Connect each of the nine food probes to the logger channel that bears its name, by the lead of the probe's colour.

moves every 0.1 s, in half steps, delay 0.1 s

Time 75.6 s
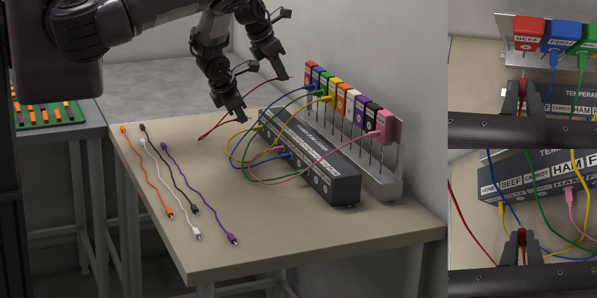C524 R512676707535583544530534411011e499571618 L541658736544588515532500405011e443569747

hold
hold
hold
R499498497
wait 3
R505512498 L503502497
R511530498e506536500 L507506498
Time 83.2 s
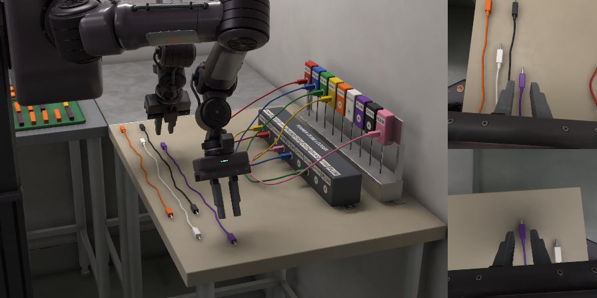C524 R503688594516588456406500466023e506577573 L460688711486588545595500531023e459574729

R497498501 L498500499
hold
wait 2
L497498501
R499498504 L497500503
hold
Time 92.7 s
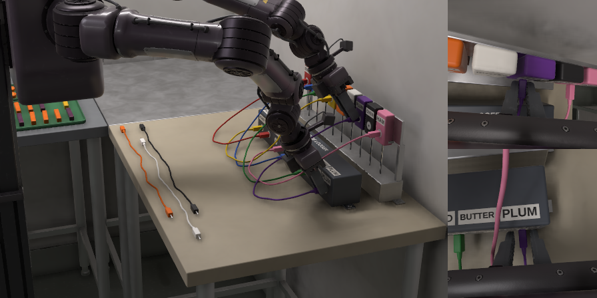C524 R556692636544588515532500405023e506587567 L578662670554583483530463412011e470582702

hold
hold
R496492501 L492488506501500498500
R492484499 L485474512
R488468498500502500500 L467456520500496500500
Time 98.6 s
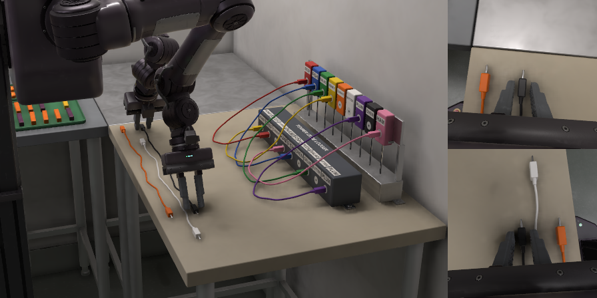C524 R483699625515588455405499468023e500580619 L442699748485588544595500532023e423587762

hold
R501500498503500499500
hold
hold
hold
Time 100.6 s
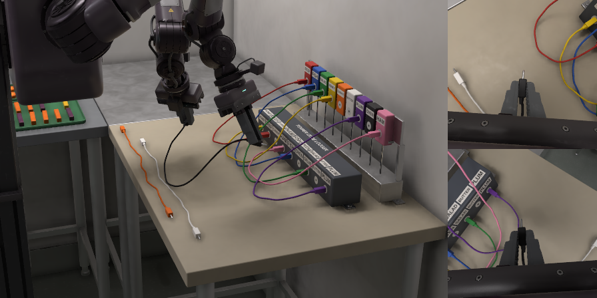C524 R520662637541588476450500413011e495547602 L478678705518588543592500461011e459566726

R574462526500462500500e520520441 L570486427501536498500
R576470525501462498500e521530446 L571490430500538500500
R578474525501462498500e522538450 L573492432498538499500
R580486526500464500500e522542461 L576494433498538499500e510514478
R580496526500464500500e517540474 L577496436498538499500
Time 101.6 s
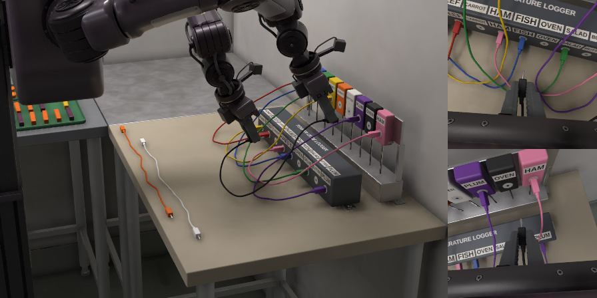C524 R564655651546589509519500402011e505563582 L520676669542588521544500410011e467567707

R515512512501486498500e506526500 L521500488501514498500
R505504504500494500500 L508500496500506500500
hold
L496498501
hold
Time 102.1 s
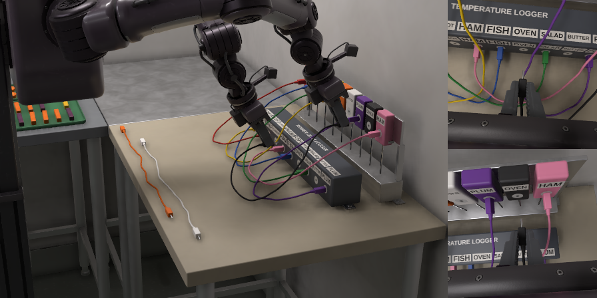C524 R569658653544588515532500405011e506567581 L527676665544588515532500405011e467568705

hold
hold
R495498502 L497498503
R494498504 L494500504
hold
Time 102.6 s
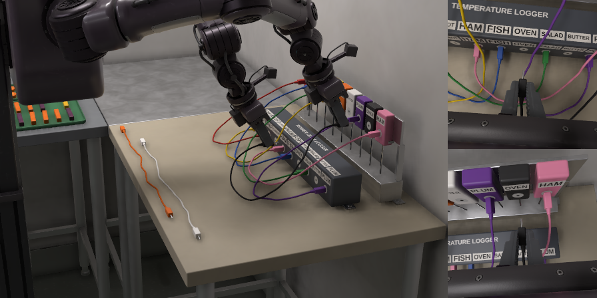C524 R569658653544588515532500405011e506567581 L527676665544588515532500405011e467568706

hold
hold
R501502503 L500508511
R507506505 L506522519
R512508508 L514540522e505544517
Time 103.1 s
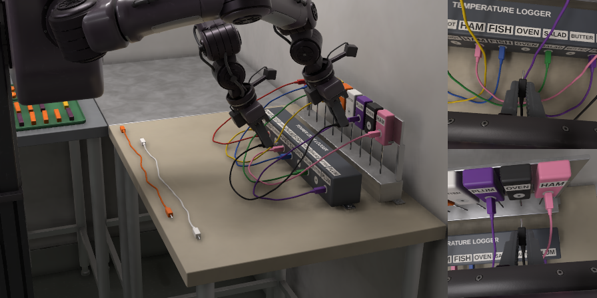C524 R569659654544588515532500405011e506568582 L527678667544588515532500405011e467568706

R518510510 L518554521e507564517
R520508509 L521554512e505568510
R516506508 L525546500e506562496
R513502505 L527530495
R509500503 L525514494e505530487
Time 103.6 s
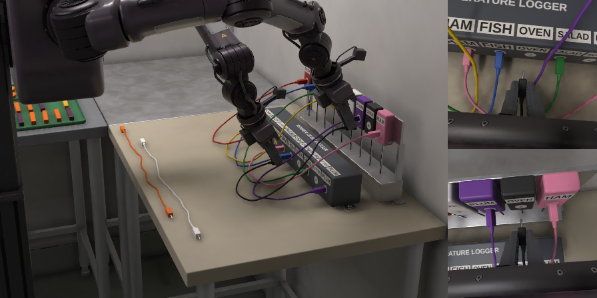C524 R574661656544589515532500405011e507570587 L533691670544588515532500405011e469583708

R506498502 L518502498e501522496
R503500503 L509500503e499518502
R505498504 L510498508e500510500
R509500505 L513498507e501508498
R513498507 L513498505
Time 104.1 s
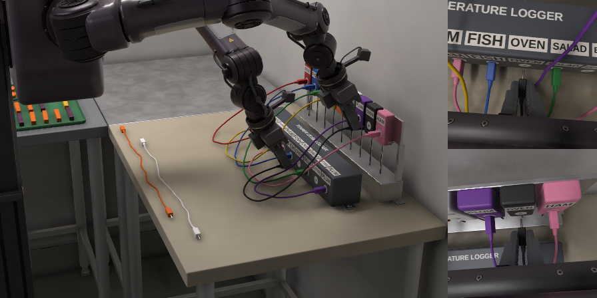C524 R577662657544588515532500405011e507571589 L539693670544588515532500405011e469587707

R513498507 L513498505
R519498507 L518498508
R528498512 L528498512
R533498514 L537498515
R537498515 L543498517
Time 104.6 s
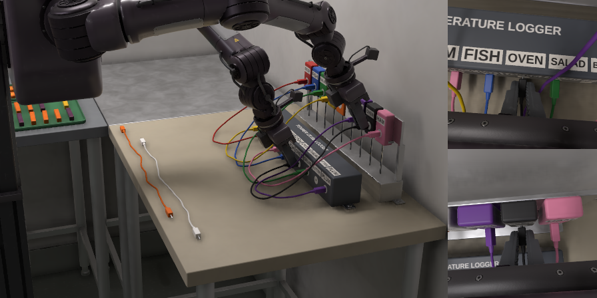C524 R581661658544589514532500405011e507574594 L543693671544589515532500405011e469589705

R533498514 L539498516
R530498512 L533498514e499512502
R511500506 L513498507e495508521
R492500499 L494498500e495498526
R492498499504500495500 L494498500
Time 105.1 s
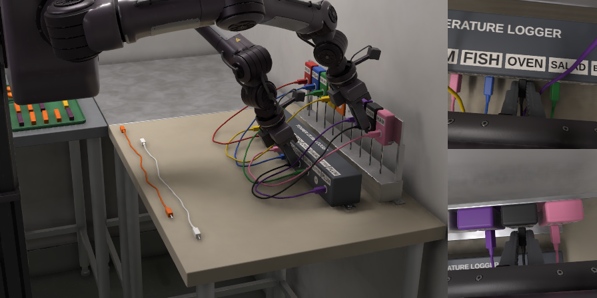C524 R582662658543589514532499405011e506575597 L544693671543589514532500405011e469592705

R497498501 L497498501
hold
hold
R496498501500500500500 B500500500
R496498501
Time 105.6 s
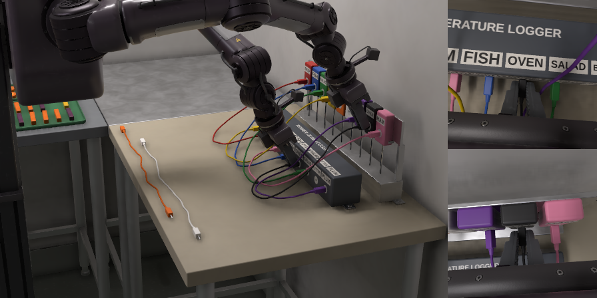C524 R582662658544588515532500405011e507574593 L543693671544589515532500405011e469591707

hold
hold
R497498501500500500512 L501498504501500498512
hold
hold
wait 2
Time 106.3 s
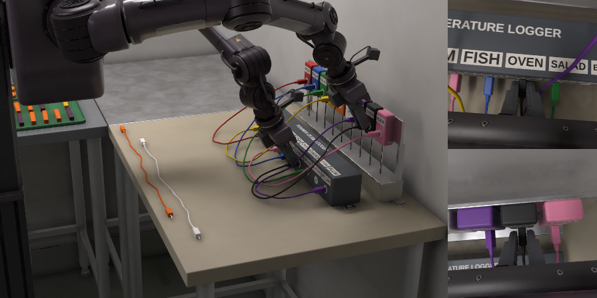C524 R582662658544589515532500405020e507574593 L543693671544588515531500405011e469591707

R496498501
hold
R492486497501500498500 L492486499
R489474496 L488474498
R477454488500504500500 L480454502500496500500
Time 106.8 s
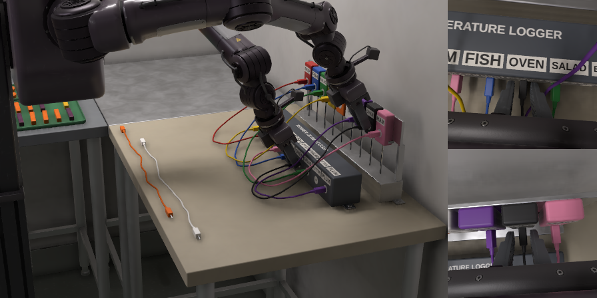C524 R582661658544588515532500405023e507573592 L544692672545588515532500405023e469590708

R463440479500508500500 L469436510500492500500
R448450461500516500500 L459430526500484500500
R434476447500526500500 L450434540500474500500
R426500444500534500500 L442452550499468502500
R426520446497536501500e497498478 L432472555499466502500
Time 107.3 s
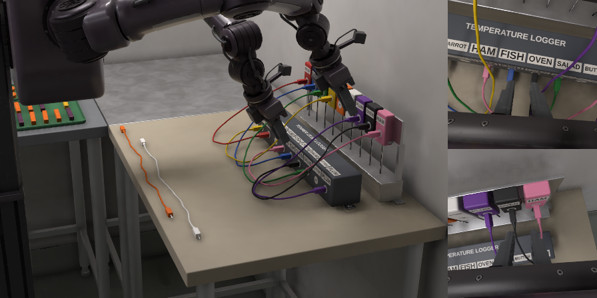C524 R571650650546588510520501402023e505565580 L535676676543588520543500410023e467581716

R424530450497536501500e498504487 L426488555500464500500e486488533
R424536452500536500500e501510490 L422496553500464500500e489474519
R422538451500536500500 L419502550500466500500e491460507
R422538449497534501500 L416506547502466501500e492464504
R424538452499534502500e504512508 L416510547501464503500e492472506
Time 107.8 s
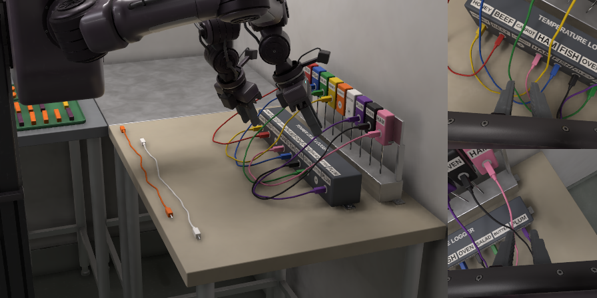C524 R550658636547588494486501401023e505566574 L515672691534588532570499428023e462573724

R423540454500536500500e503500516 L418512547499464502500e488476509
R424538456500536500500e501496526 L418514547500466500500e490482509
R422538458500536500500e502494530 L414516546500466500500e491492514
R420538457500536500500e502490537 L415514542500466500500e491488507
R420538455499536502500e503500535 L416516540500466500500e492492510
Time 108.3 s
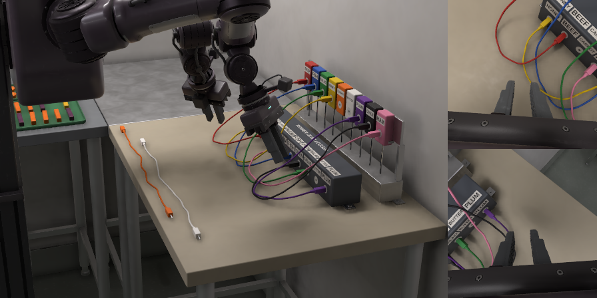C524 R530669623542588479454501411023e505566578 L492676704522588542589499455023e459567727

R420536455499536502500e504510531 L415516538499464502500e490506518
R420536457500536500500e503510533 L413518535499464502500
R420534457500536500500e504518531 L414518533502466501500
R417532458500536500500e503514533 L413520531502466501500
R416530460500534500500e501518532 L413522525500466500500
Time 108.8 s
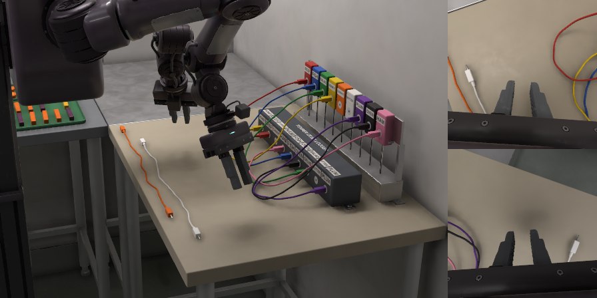C524 R508679610532588466427500432023e506567586 L469681714506588547599500487023e456568733

R418528463500534500500e505528521 L414522521500466500500
R427524466499536502500 L425518514500466500500
R440520473499536502500 L438516508500468500500
R458514481500526500500 L457512502499474502500
R472506488500516500500 L473506499499484502500
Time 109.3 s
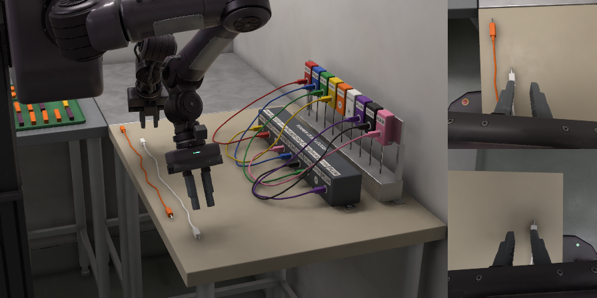C524 R488687601519588457409500460023e507574591 L448687719492588546598499519023e453575739

R486502493500508500500 L485504499500492500500
R494500498
hold
hold
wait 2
L501498498
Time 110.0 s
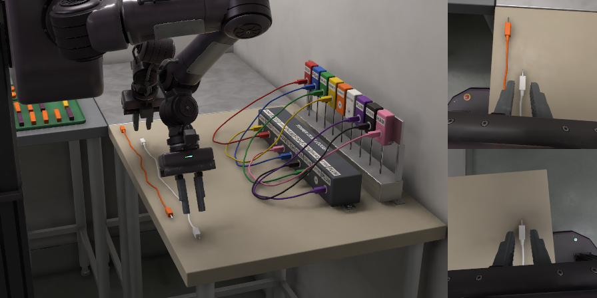C524 R484688599516588456406500467023e508576591 L444688719487588545596500527023e452576740

R501500498
hold
hold
R499508496500502500500 L497508503
R501518492500504500500 L497518508500498500500
R501530490500504500500 L497530509500496500500
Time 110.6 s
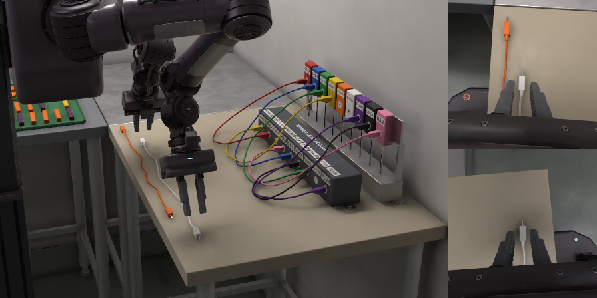C524 R485689599515588456405500468023e508577590 L445689720487588545596500527023e452576740

R503538492500504500500 L497538509500496500500
R499536496500506500500 L498536506500496500500
R499528497 L497528501
R498518499 L496518499500498500500
R496510499 L498510499
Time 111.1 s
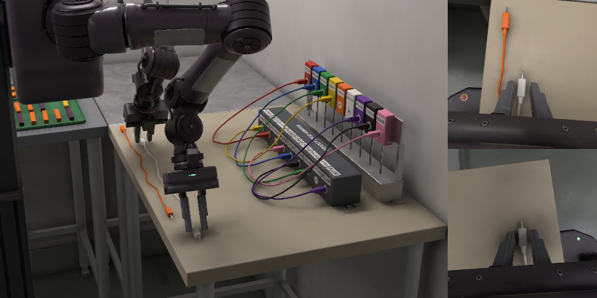C524 R485698598513588455404500471023e508584590 L444698722485588545595500530023e453583741

L498504499
hold
R500498500500502500477 L498500499501500498477
hold
L499498497
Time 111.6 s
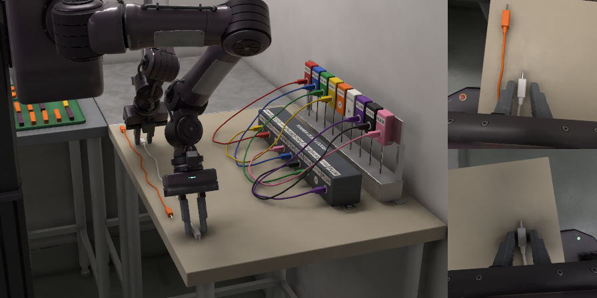C524 R485699597513588455404500472023e508585591 L444699722486588545595500531023e453584740

R498500499
hold
hold
hold
hold
R498492499 L501486498
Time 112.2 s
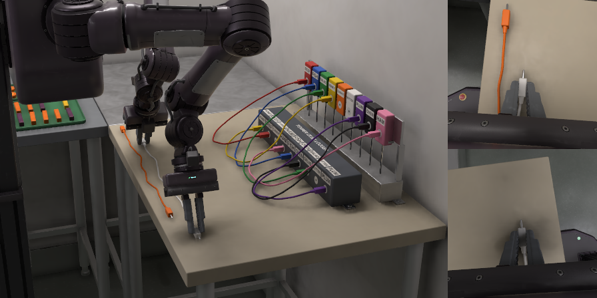C524 R485699598513588455404500472011e508585591 L444699722486588545595500531011e453584740

R499482502500498500500e499480504 L509470493500502500500
R506470506500488500500 L529450483500510500500
R511460510500478500500 L549438475499520497500
R520456515500472500500 L564436467499528497500e514442473
R526458522500468500500 L572440464499532496500e521428452
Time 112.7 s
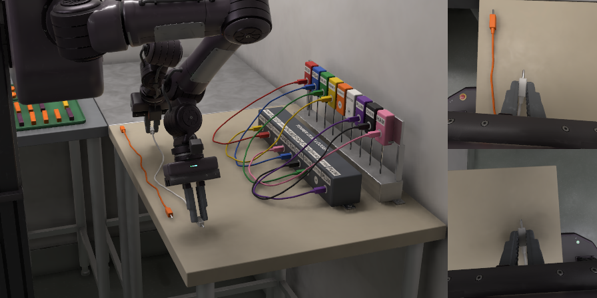C524 R487692600518588457408500461011e508579592 L453688718492589545598499520011e454577739

R532462524500466500500 L578444459498534495500e515432452
R535466527501466498500 L580446460497534497500e506450466
R536470530501466498500 L580450460497532497500e500458475
R537472532500464500500 L582452461498532495500e500466477
R537474532500464500500 L584452460498534495500
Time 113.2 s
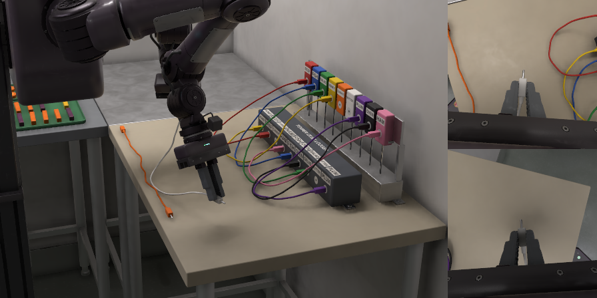C524 R497682607531588465425500433011e506569592 L475673707509590543599496489011e457561728

R537476532500466500500 L585452458498534495500
R539480535501466498500 L585456458498534495500
R541482535501466498500 L585458458498534495500
R541484535500464500500 L587460458498534495500
R540488537502464501500 L587462458498534495500
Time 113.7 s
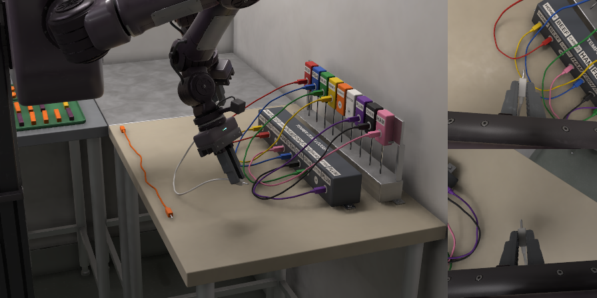C524 R507677616541588476449500414011e504562590 L497662696524590537591492460011e456554723

R538492537502466501500 L588466461498534495500
R539492539500466500500e504510470 L590468460498534495500
R537494539500464500500e508522460 L592474462498534493500
R537498539500464500500e508526460 L594480463498534493500
R537500539501466498500e506526460 L592488467498534495500
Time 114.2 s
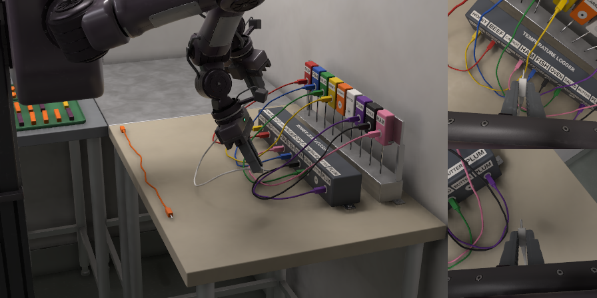C524 R520675627546588492484500401011e505562583 L525653684539589523571487431011e458552718

R537500539501466498500e504528463 L595496470498534495500
R537500540500464500500e502528463 L595506476498534495500
R537502540500464500500e501526466 L593514484498534495500
R530502536500466500500e500528468 L579522492496534494500
R524500529501468498500e500528470 L561524500498532495500e517546500
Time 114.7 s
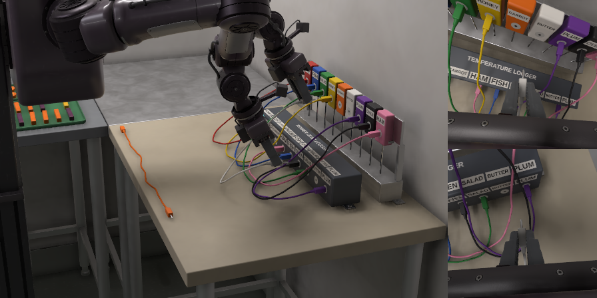C524 R531676638546588508517500401011e506569573 L552654677547588507545483412011e463558711

R514502520501476498500 L539520505497522497500e514542503
R506500513500486500500 L519514507499512497500
R500498506 L504506506
L497502501
hold
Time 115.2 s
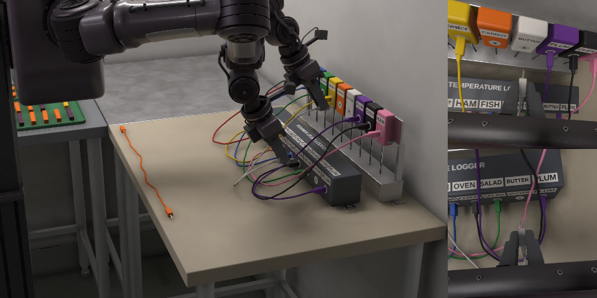C524 R535676642545588515532500405011e505573569 L561658678550587499531481407011e465565711

R497498501500500500500
hold
R497498501
L494498504
R496498501
hold
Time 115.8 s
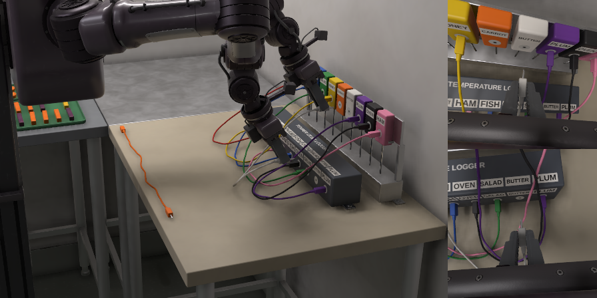C524 R535676642544588515532500405011e505573569 L560658678550587499531481407011e465565711

hold
hold
hold
R499508515 L501502503
R501520526 L506506502
R509540529 L513510505
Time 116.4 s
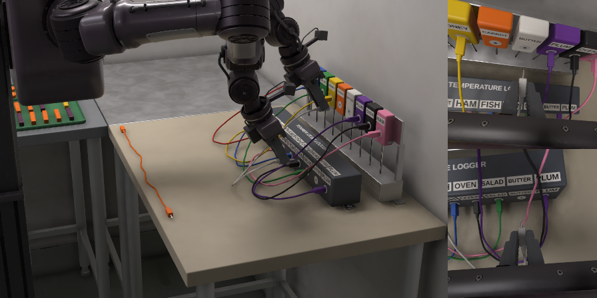C524 R535678644545588515532500405011e506573570 L561659678550587499531481407011e466565711

R519554526 L519512507e510532489
R525554513e505550515 L520510505e510536491
R527546497e503548497 L517506506
R527530488e502530494 L513502505
R527512490 L508500503
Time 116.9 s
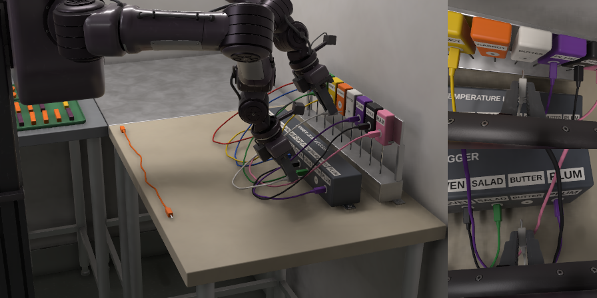C524 R541691647544588515532500405011e508584576 L567662679550587499531481407011e468571709

R518502496 L503500503
R512498502 L502498505
R511498506 L506498506
R513498507 L511498506
R513498505 L511498506
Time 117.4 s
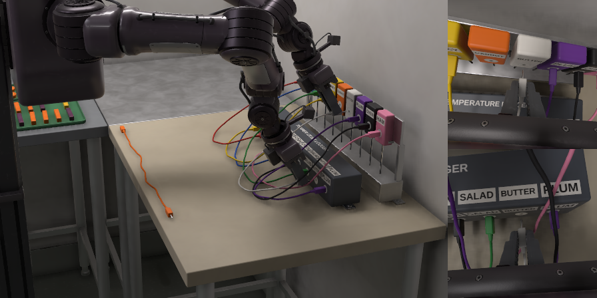C524 R547692647545588515532500405011e508585576 L569662680550587499531481407011e468573707

R515498505 L513498507
R518498509 L517498506e507532479
R524498510 L524498510e509542474
R537498515 L535498514e509546456
R543498517 L539498516e508550448
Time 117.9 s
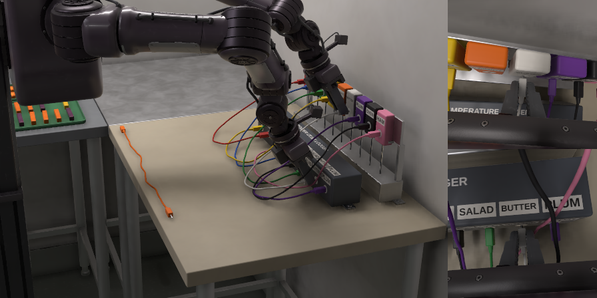C524 R551692648544589514532500405011e508586578 L573662681548588499531482407011e470579703

R539498516 L537498515
R533498514 L530500512
R513498507 L511500506
R494498500 L494500500
R492498499 L492498499
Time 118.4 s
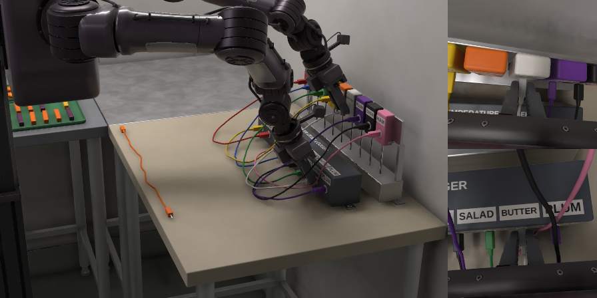C524 R552693648543589514532500405011e508586580 L574662681549587499531482407011e470583699

R497498501 L497498501
hold
hold
L496498501500500500500 B500500500
hold
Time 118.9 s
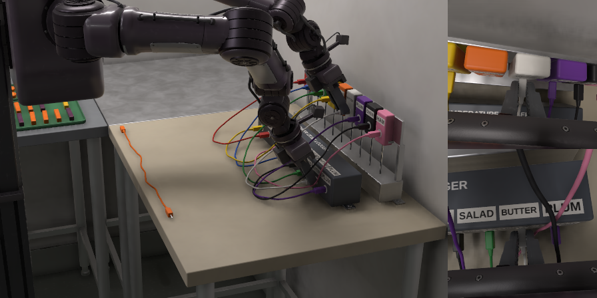C524 R552693648544589515532500405011e508586578 L574662681549587499531481407011e470581704

hold
hold
R499498502501500498512 L497498501500500500512
hold
hold
hold
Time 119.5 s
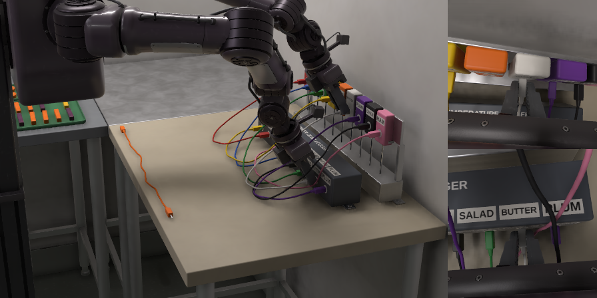C524 R552693648544588515532500405011e508586578 L574662681549587499531482407011e470580703

hold
R497498501500500500500
L493496502
R494490498 L489486502499500497500
R491482497 L483472505
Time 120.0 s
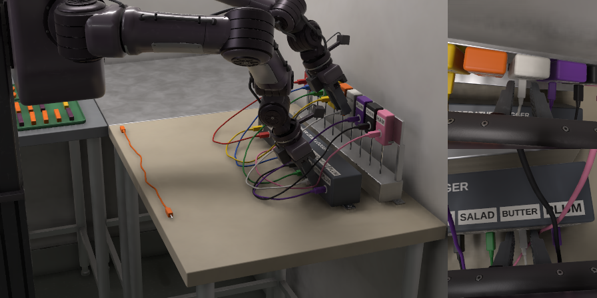C524 R552693648544588515532500405023e508586578 L574662681549587499531482407023e470580704

R486466497500502500500 L467454516500496500500
R482450498500506500500 L445440523499494502500
R478440496500514500500 L422452534501486503500
R474440495498522499500 L406478543501476503500
R468446493498528499500 L401500548501472504500
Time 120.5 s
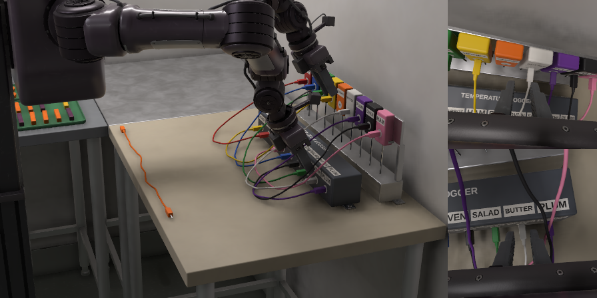C524 R549682647545588513527501404023e508581575 L563651686549587502537482409023e464569718

R460452492500530500500 L402516550502470505500e469488551
R451468489500528500500 L404524551502470505500
R442484484498528499500e501492526 L404526551502470505500
R436496482500530500500e503494535 L404528551502470505500
R436502482500530500500e501484540 L404530551502470505500
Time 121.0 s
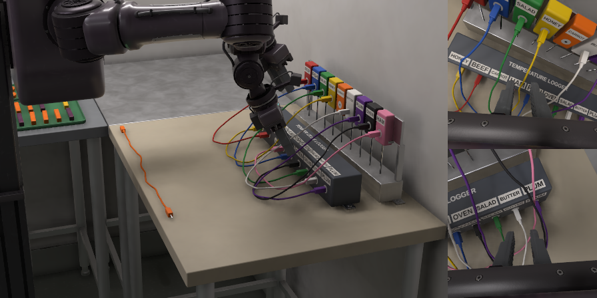C524 R539672645547588502503500400023e508577578 L540654698545588515558484420023e455566734

R436508482500528500500e498476554 L404530551501470504500
R436510482500530500500e495470556 L404530549501470504500
R435510479499530502500e491474561 L404532549502470505500
R437510480497530501500e489474562 L404532549502470505500
R437512480500530500500e486478563 L404530545503470503500
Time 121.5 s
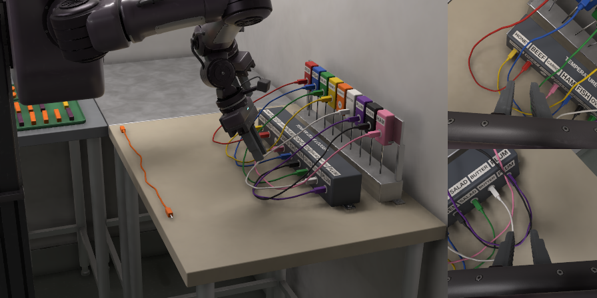C524 R519674639545588488473500404023e507570592 L511663714534589529581488442023e446568745

R437514480500530500500e482478564 L404530545503470503500
R437514480500528500500e481484559 L404530545502470505500
R435514479500528500500e485496550 L402532544502470505500
R435514479500530500500e486500546 L403530540502472505500e474506520
R438516478500530500500e484502545 L404530538502472505500e476494513
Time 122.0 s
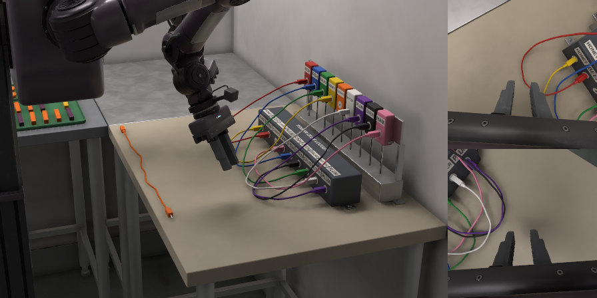C524 R502678634540588475448500415023e502565608 L484672727521590539594492468023e437572753

R438516478500530500500e483502543 L403528536503470503500e473500516
R438516478499528502500e489512532 L400528533503470503500e469516521
R437516480499528502500e493520525 L398528530502470505500e464520523
R437516480500530500500e488512530 L399528528502470505500e462522525
R438516478500530500500e488512530 L398526524502470505500e461522520
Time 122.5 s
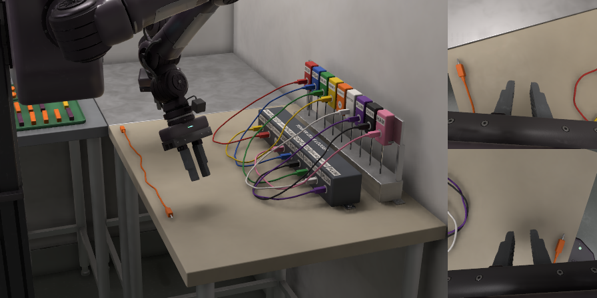C524 R485683629532588465426500433023e498567619 L457680737506590544600496495023e428574759

R440516479500528500500e496522518 L399524517502470505500e462522518
R447516481502528501500e502528507 L411522511502472505500e470520513
R457514483502528501500 L428516505503472503500e478518509
R470508488500522500500 L449510501501478503500e488510504
R482506491500514500500 L468506500501486503500e490504503
